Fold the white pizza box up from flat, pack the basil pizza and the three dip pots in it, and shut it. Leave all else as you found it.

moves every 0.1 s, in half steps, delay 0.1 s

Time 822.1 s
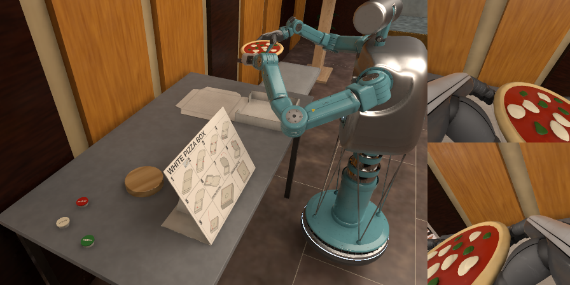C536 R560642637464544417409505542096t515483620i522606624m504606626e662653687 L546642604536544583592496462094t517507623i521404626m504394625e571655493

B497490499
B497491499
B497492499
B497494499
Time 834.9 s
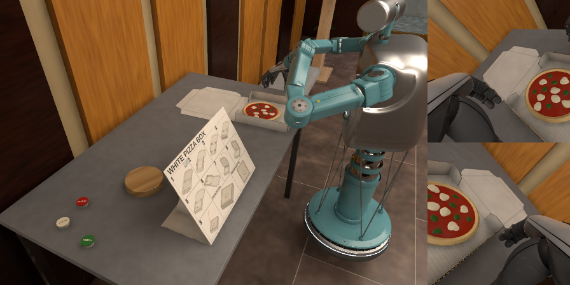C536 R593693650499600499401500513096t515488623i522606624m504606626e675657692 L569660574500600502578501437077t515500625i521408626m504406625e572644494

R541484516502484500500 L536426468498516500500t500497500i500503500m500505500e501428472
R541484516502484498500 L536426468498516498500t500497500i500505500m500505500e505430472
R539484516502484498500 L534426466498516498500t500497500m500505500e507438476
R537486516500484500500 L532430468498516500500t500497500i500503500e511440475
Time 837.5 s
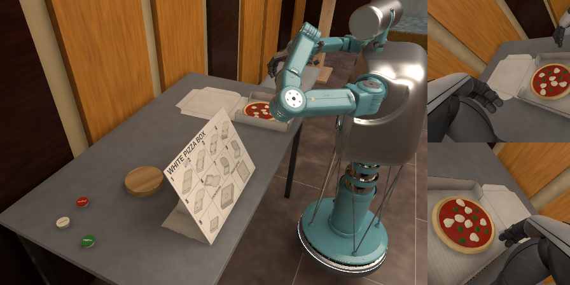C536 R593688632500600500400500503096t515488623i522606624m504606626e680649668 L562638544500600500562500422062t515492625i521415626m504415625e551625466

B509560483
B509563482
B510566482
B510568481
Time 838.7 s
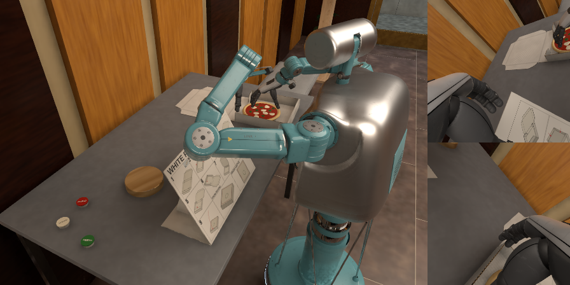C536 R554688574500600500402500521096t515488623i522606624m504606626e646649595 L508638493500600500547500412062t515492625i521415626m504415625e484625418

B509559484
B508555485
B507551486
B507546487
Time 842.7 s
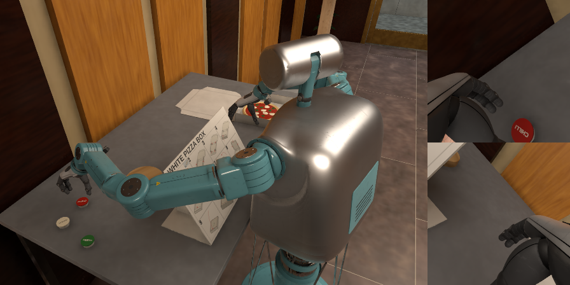C536 R530688547500600500404500529096t515488623i522606624m504606626e623649560 L375703456501600500598499480063t515492625i521415626m504415625e449651398

hold
hold
hold
L500536498t500499500i500501500m500501500
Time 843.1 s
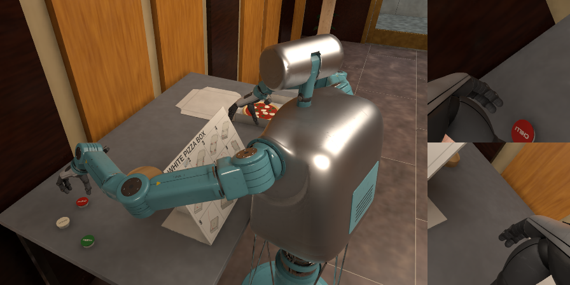C536 R530688547500600500404500529096t515488623i522606624m504606626e623649560 L375703457500600500598500480063t515492625i521415626m504415625e449651398

L498568496t500495500i500504500m500502500
L498572498t500501500i499500500m499500500
L500554500t500496500i500503500m500502500
L500530500t500500499i500499500m500501500
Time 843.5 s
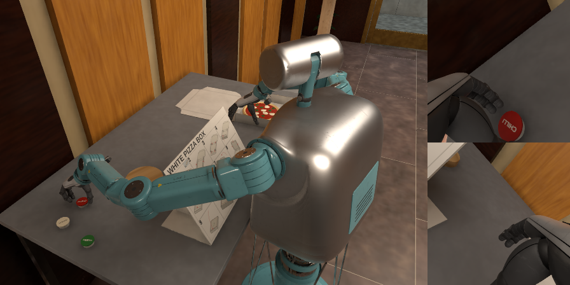C536 R530688547500600500404500529096t515488623i522606624m504606626e623649560 L375716456500600500598500480060t515491625i521416626m504416625e451657401

Lt500499500i500501500
hold
Lt500498500i500503500m500502500
Lt500496500i500502500m500501500
Lt500499500m500502500
Lt500497500i500502500m500502500
Lt500493499i500505499m500504499
Lt500501500i501500500m500501500
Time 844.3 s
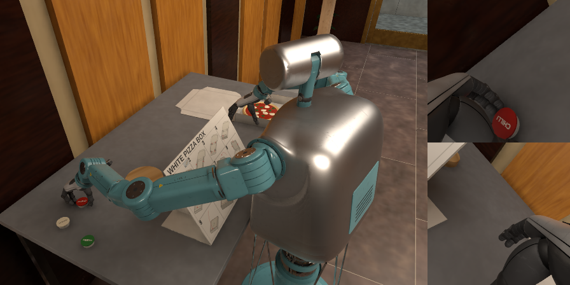C536 R530688547500600500404500529096t515488623i522606624m504606626e623649560 L375717456500600500598500480052t515487625i521420626m504419625e451657401

Lt500496500i500503500m500502500
Lt500501500i500500501
Lt500498500i500503500m500502500
Lt500499500m500501500
Lt500494499i500504499m500502499
Lt500499500i500501500m500501500
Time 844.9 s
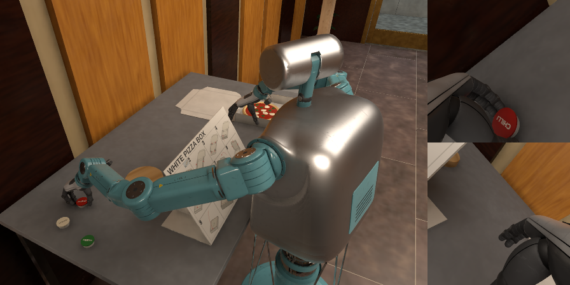C536 R530688547500600500404500529096t515488623i522606624m504606626e623649560 L375717456500600500598500480045t515483624i521423625m504422625e451657401

Lt500495500i500504500m500502500
Lt501492499i500506499m500503500
Lt501489498i500508498m500504499
Lt501489498i500508499m500504499
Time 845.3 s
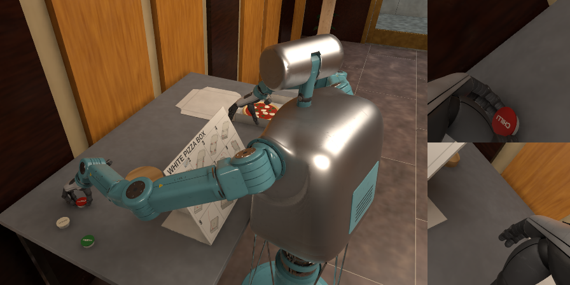C536 R530688547500600500404500529096t515488623i522606624m504606626e623649560 L375717456500600500598500480037t515478624i521427625m504425625e451657401

Lt500490498i499508499m500504500
Li499509499m500503500
Lt501491498i499510498m500503500
Lt502490498i500510498
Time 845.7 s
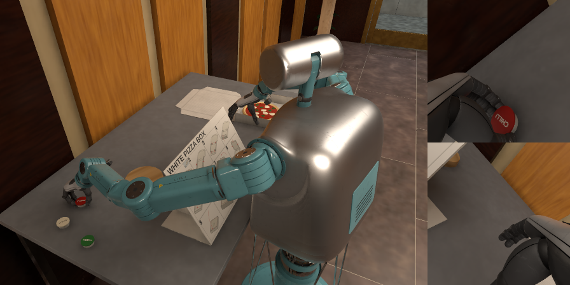C536 R530688547500600500404500529096t515488623i522606624m504606626e623649560 L375717456500600500598500480033t515476624i521428625m504429625e451657401

L500494500i500510498e496492496
L500470500e493482488
L500444500e491474484
L500432500
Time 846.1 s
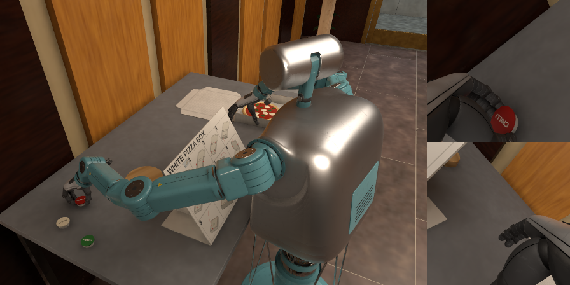C536 R530688547500600500404500529096t515488623i522606624m504606626e623649560 L375713456500600500598500479033t515476624i522428625m504429624e450654399

L500434500
L500458500
hold
hold
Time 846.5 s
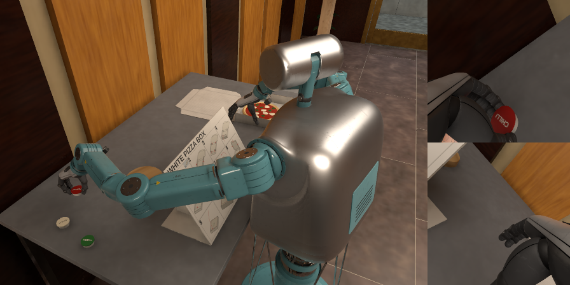C536 R530688547500600500404500529096t515488623i522606624m504606626e623649560 L375702456500600500598500480033t515476624i522428625m504429624e449651398

hold
hold
L522462499
L546426496
L556410491
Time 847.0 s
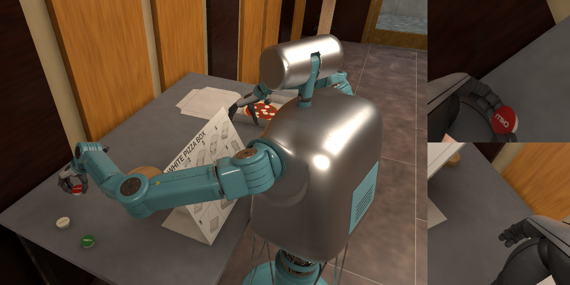C536 R530688547500600500404500529096t515488623i522606624m504606626e623649560 L376700456500600500598500479033t515476624i522428625m504429624e449650396

L556412491
L554412491
L554412491
L556410491e499464478
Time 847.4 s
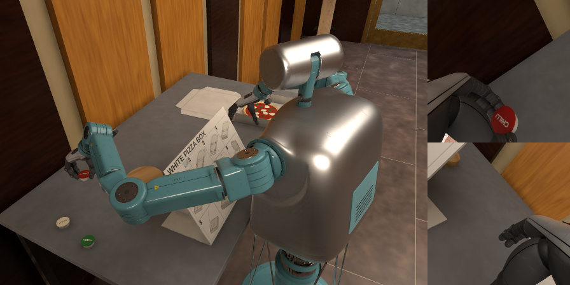C536 R530688547500600500404500529096t515488623i522606624m504606626e623649560 L389679454499600500598501479032t515476624i522428625m504429624e449643385

L556410493e499462484
L554410493
L554412493
L556412493
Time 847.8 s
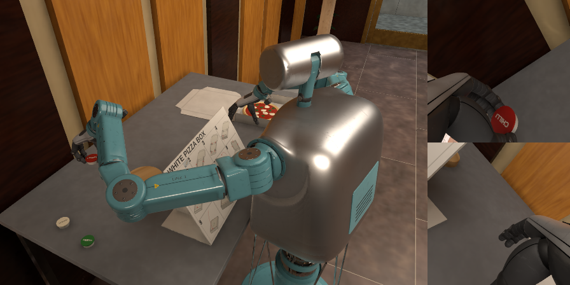C536 R530688547500600500404500529096t515488623i522606624m504606626e623649560 L401660453499600500598501480032t515476624i522428625m504429624e449636383

L556412493
L556410493
L552416493e499458512
L532446494e500468504
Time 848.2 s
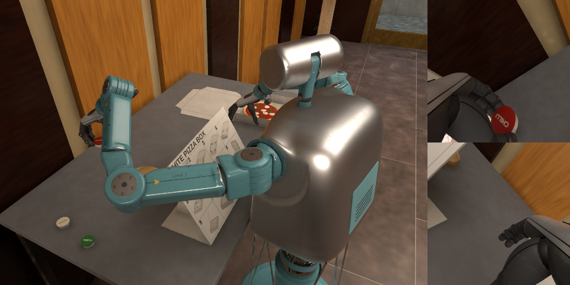C536 R530688547500600500404500529096t515488623i522606624m504606626e623649560 L413641451499600500598501479032t515476624i522428625m504429624e448629384

L512480497e500488502
Le500498500
hold
hold
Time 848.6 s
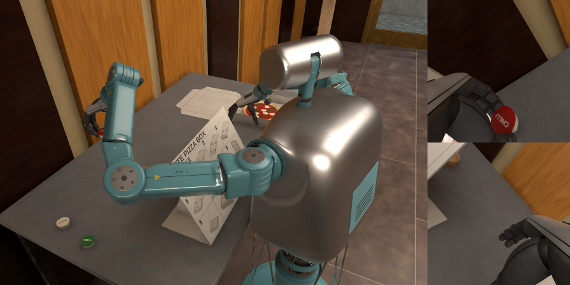C536 R530688547500600500404500529096t515488623i522606624m504606626e623649560 L415637451500600500598500479032t515476624i522428625m504429624e448627384

B500499500
B499495500
B497488500
Li499510498m500502499 B495480500
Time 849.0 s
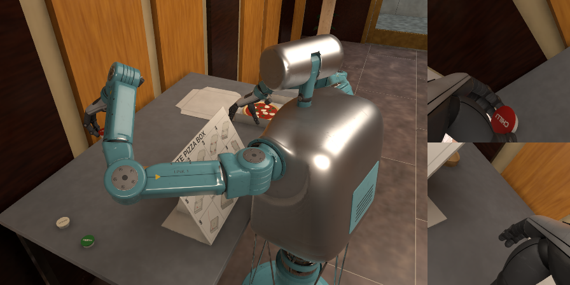C536 R532688549500600500404500529096t515488623i522606624m504606626e625649561 L417637452500600500598500480032t515476624i522428625m504429624e450627386

B492471500
B490463500
B489456500
B488450500
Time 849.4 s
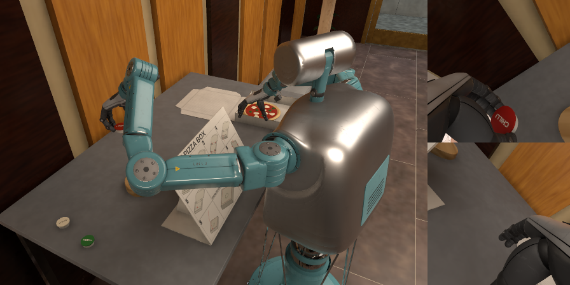C536 R543688556500600500404500529096t515488623i522606624m504606626e634649567 L428637459500600500598500480032t515476624i521428625m504430624e459627392

B486445500
B485441500
B484437500
B483435500
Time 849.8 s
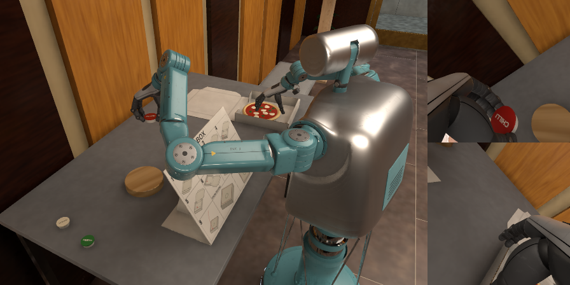C536 R567688572500600500404500529096t515488623i522606624m504606626e661649585 L453637476500600500598500480032t515476624i521428625m504430624e486627410

B483434500
B483434500
B484435501
B484437501
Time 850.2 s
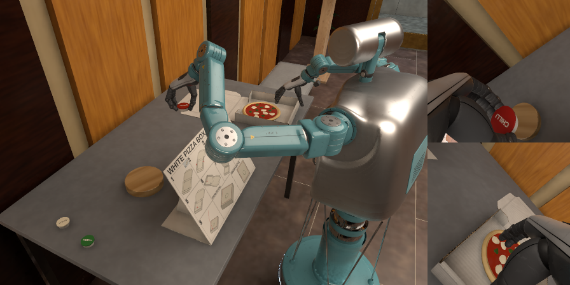C536 R590688587500600500404500529096t515488623i522606624m504606626e680649597 L475637491500600500598500480032t515476624i521428625m504430624e505627422

B485440500
B486445500
B487450500
B489456500
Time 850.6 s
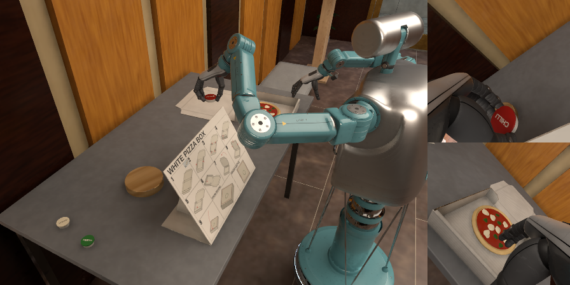C536 R614688604500600500404500529096t515488623i522606624m504606626e707649616 L500637507500600500598500480032t515476624i521428625m504430624e533627440

B491463500
B492470500
B494478500
B497487500
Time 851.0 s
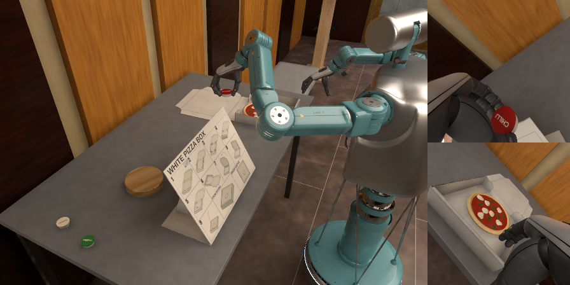C536 R626688611500600500404500529096t515488623i522606624m504606626e719649624 L512637515500600500598500480032t515476624i521428625m504430624e544627448

B499495500
hold
hold
hold
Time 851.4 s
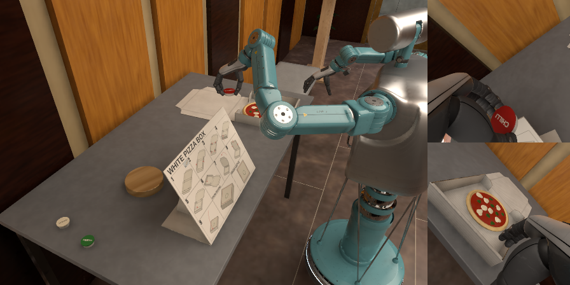C536 R627688612500600500404500529096t515488623i522606624m504606626e720649624 L512637515500600500598500480032t515476624i521428625m504430624e545627449

hold
hold
hold
L521520523500516500500
L544540546500532500500
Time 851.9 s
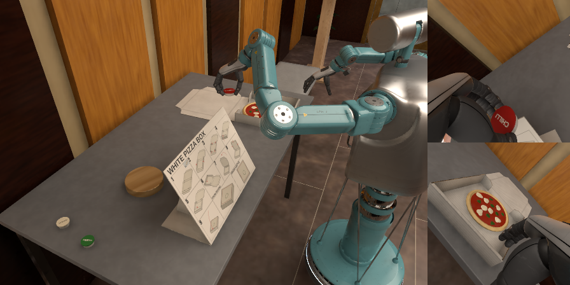C536 R627688612500600500404500529096t515488623i522606624m504606626e720649625 L513637516500600500598500479032t515476624i521428625m504430624e545627449

L553550555500540500500
L553548553500540500500
L553548553500538500500
L553548553502538498500
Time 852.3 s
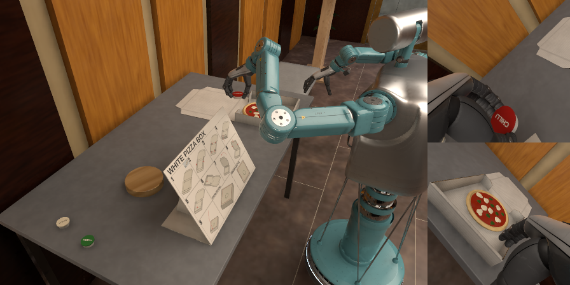C536 R627688612500600500404500529096t515488623i522606624m504606626e720649625 L524647527499600499588500452032t515476624i521428625m504430624e545633451

L553550553502540498500
L553550553500540500500e499520516
L553548553500538500500e499518522
L551548554502538500500e499522526
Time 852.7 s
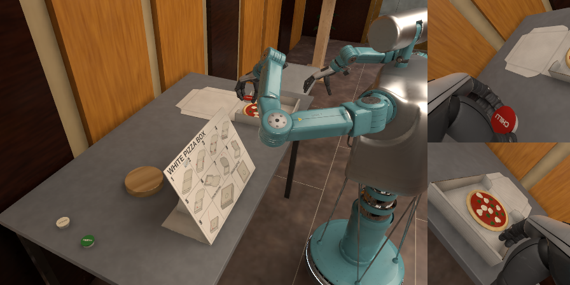C536 R627688612500600500404500529096t515488623i522606624m504606626e720649624 L535658539500600499570500429032t515476624i521428625m504430624e545637455

L551548556502538500500e499526528
L551548554500538498500
L553548553500540498500
L553550553502540500500
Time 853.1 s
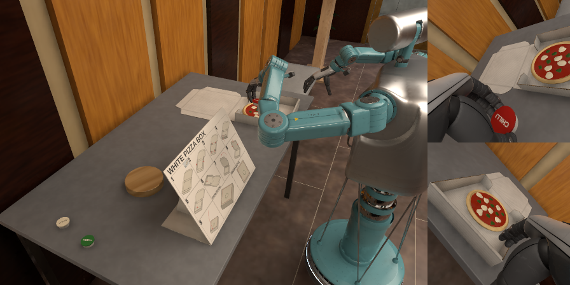C536 R627688612500600500404500529096t515488623i522606624m504606626e720649624 L546668551500600499547499412032t515476624i521428625m504430624e545643462

L553550553502538500500
L553548553500538500500
L553548553500538500500
L553548553500540500500
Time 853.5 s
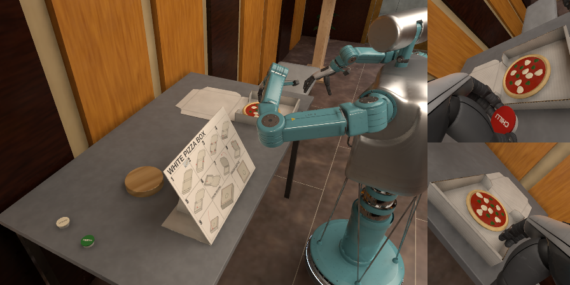C536 R627688612500600500404500529096t515488623i522606624m504606626e720649624 L557679562500600500520500402032t515476624i521428625m504430624e546649472

L551548554502540500500
L551548554502538500500e515520551
L553548553500538500500
L551548554500538500500
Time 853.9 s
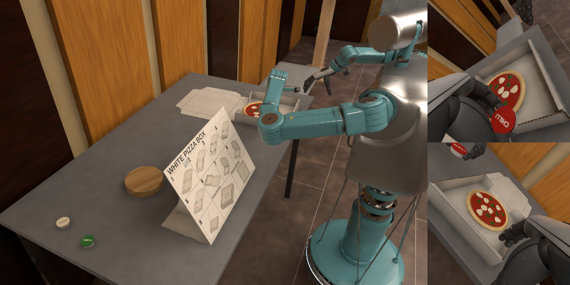C536 R627688612500600500404500529096t515488623i522606624m504606626e720649625 L568689574500600500491500400032t515476624i521428625m504430624e549654483

L549550550502536500500
L544552546502532500500
L536558536500526500500
L525564525500518500500
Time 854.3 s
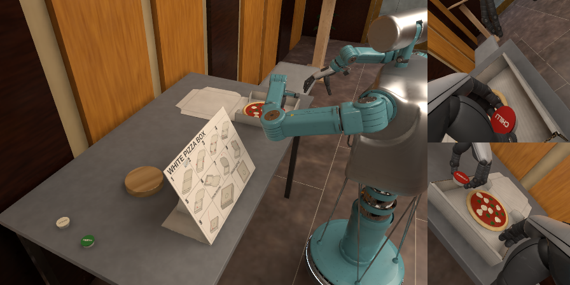C536 R627688612500600500404500529096t515488623i522606624m504606626e720649625 L578700585500600500466500406032t515476624i521428625m504430624e555659494

L513564513502510500500
L504558504
L500548500
L500536500
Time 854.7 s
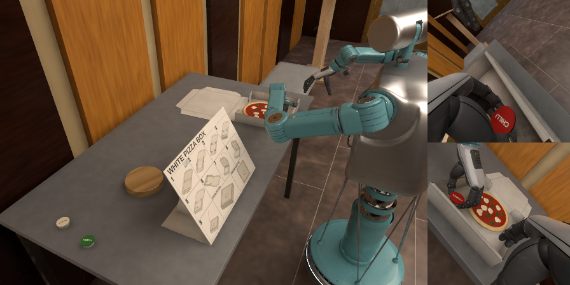C536 R627688612500600500404500529096t515488623i522606624m504606626e720649625 L581712587500600500460500408032t515476624i521428625m504430624e558664495

L500518500500500500500
Lt501493499i500508499
L500500500t500497500i500503500m500501500
Lt500501500i500499500m500499500
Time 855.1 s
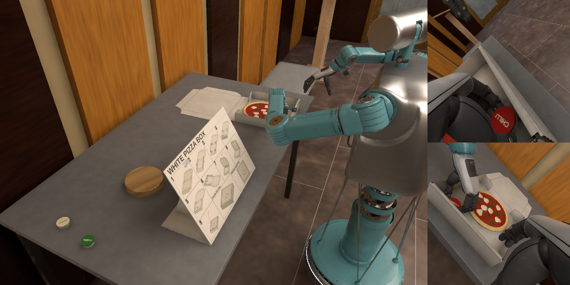C536 R627688612500600500404500529096t515488623i522606624m504606626e720649625 L581717587500600500460500408033t515476624i521428625m504430624e559666495

Lt500501500i500498500m500498500
Lt500501500
hold
Lt500501500i500498500m500498500
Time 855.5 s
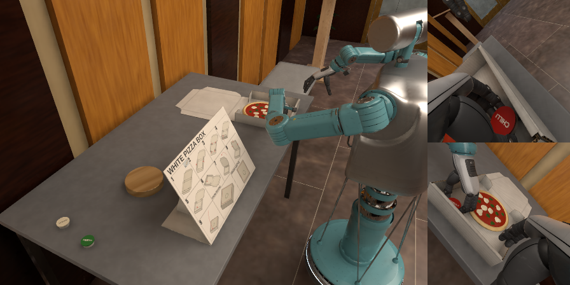C536 R627688612500600500404500529096t515488623i522606624m504606626e720649625 L581717587500600500460500408037t515479624i521426625m504428624e559666495

Lt501503500i500496500m500497500
hold
Lt500502500i499497500
Li500499500
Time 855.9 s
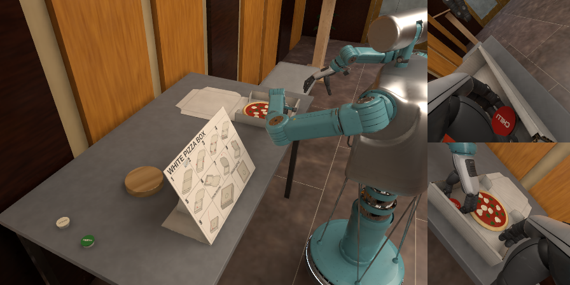C536 R627688612500600500404500529096t515488623i522606624m504606626e720649625 L581717587500600500460500408043t515481624i521422625m504425624e559666495

hold
Lt500502500i500499500m500498500
Lt500504500i500498500m500496501
Lt500505500m500495501
hold
Li500499500
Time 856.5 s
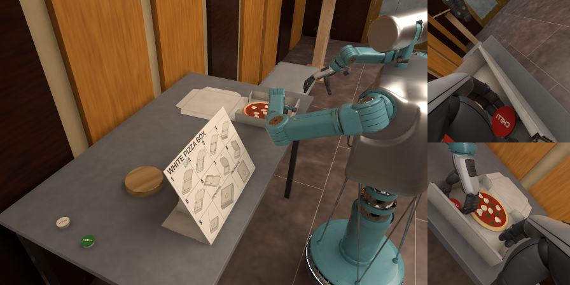C536 R627688612500600500404500529096t515488623i522606624m504606626e720649625 L581717587500600500460500408050t515486624i521420625m504420625e559666495

hold
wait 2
L500458498t500502500i500498500m500498500e486476499
L500418494500498500500t500503500m500497500
L497402484500492500500i500497500
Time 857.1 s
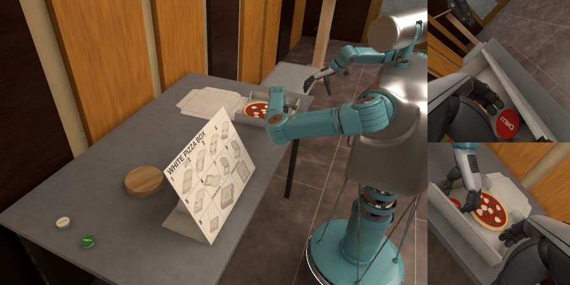C536 R627688612500600500404500529096t515488623i522606624m504606626e720649625 L581708587500600500461500408054t515487624i521419625m504419625e557662495

L497408472500486500500t500502500m500498500
L494414456500482500500
L493418444498476498500t500501500i500499500m500499500
L495422438498472498500
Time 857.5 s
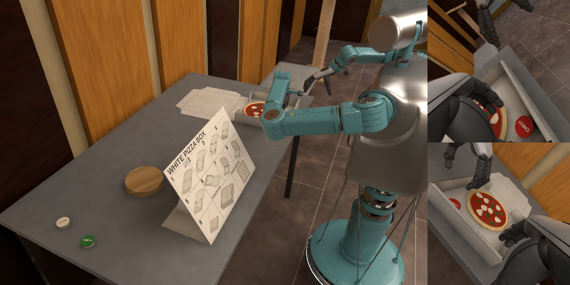C536 R627688612500600500404500529096t515488623i522606624m504606626e720649625 L580690578500600500473500404057t515489624i521417625m504417625e551654487

L495422436500472500500t500501500i500499500m500499500
L495424434500472500500e478456453
L493424434498472500500t500501500
L493422434498470498500
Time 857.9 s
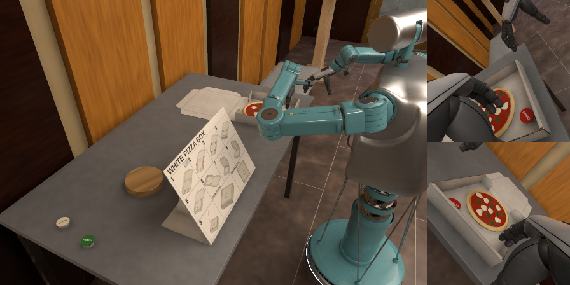C536 R627688612500600500404500529096t515488623i522606624m504606626e720649625 L579673564500600501494501400059t515490624i521416625m504416625e546646477

L493422434498470498500t500501500i500499500m500499500
L493422434498472500500
L495422436498472500500t500501500
L495422436498472498500
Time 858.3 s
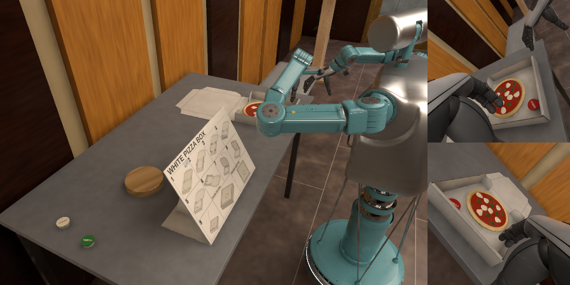C536 R627688612500600500404500529096t515488623i522606624m504606626e720649625 L577659552500600501513501401060t515491624i521415625m504415625e544639471

L493422434498470498500t500501500i500499500m500499500
L493422434498470500500
L495426440498474500500
L496452462498484500500
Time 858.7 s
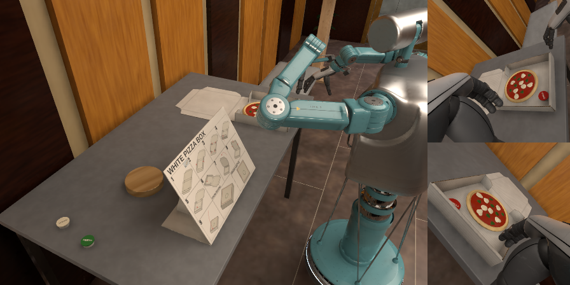C536 R627688612500600500404500529096t515488623i522606624m504606626e720649625 L576640536500600501536501407062t515492624i521415625m504415625e544626463

hold
hold
hold
B500501500
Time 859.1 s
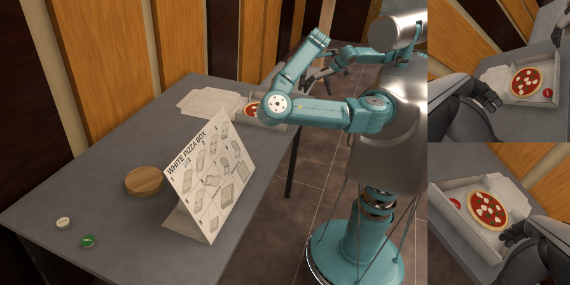C536 R627688612500600500404500529096t515488623i522606624m504606626e720649625 L576638535500600500539500408062t515492624i521415625m504415625e544624462

B501506500
B504514500
B507524500
B509534500
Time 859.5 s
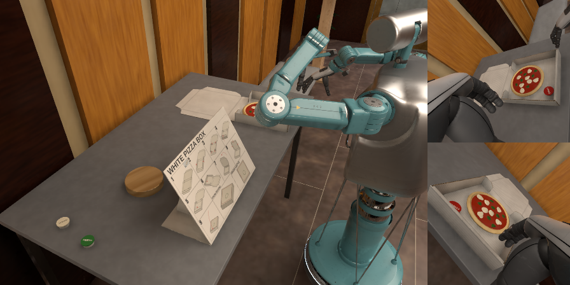C536 R624688610500600500404499529096t515488623i522606624m504606626e718649623 L573638533500600500539500408062t515492624i521415625m504415625e542624461

B511542500
B513549500
B515555500
B516560500
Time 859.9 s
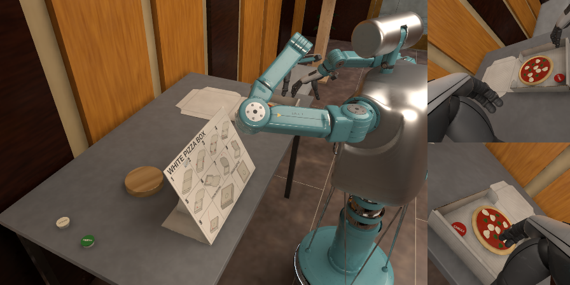C536 R604688597500600500404500529096t515488623i522606624m504606626e697649609 L553638520500600500539500408062t515492624i521415625m504415625e521624447

B517563500
L500500498 B517564500
B517563500
B517561499
